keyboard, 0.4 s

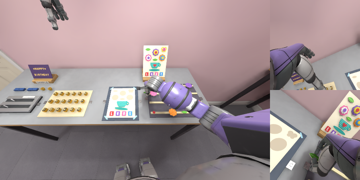R 84 540 401, 0 100 -7, -1 7 100, 6, tips 18 31 107, 18 60 108, 6 44 66, -10 42 59. L -285 104 418, 0 100 0, 20 0 -98, 96, tips 15 12 123, 21 -106 124, 4 -106 125, -13 -107 122. Base. Head -11 52. Camera 596, 0 78 62, 100 0 0

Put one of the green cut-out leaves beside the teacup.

R> a89 f3 s6 k1 x4
